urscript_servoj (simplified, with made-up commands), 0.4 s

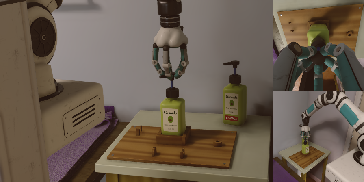R joints 1 48 76 1 55 136, 708 -11 221, 1 1 -100, -74 -67 -1, 22, tips 0 -19 146, 17 -6 146, 11 15 146, -11 15 145, -19 -6 146. Torso joints 804. Base. Camera -548 -564 595, 84 46 -30, 46 -89 -6
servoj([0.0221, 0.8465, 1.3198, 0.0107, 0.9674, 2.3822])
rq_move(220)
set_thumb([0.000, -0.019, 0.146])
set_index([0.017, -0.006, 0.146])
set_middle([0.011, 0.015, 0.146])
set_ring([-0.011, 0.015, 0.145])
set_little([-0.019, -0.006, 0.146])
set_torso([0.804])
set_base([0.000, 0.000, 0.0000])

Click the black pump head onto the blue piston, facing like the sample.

servoj([0.0215, 0.8383, 1.3277, 0.0102, 0.9772, 2.3825])
rq_move(244)
set_thumb([0.000, -0.001, 0.135])
set_index([-0.008, 0.002, 0.129])
set_middle([-0.005, -0.007, 0.129])
set_ring([0.004, -0.005, 0.130])
set_little([0.006, 0.002, 0.130])
set_torso([0.803])
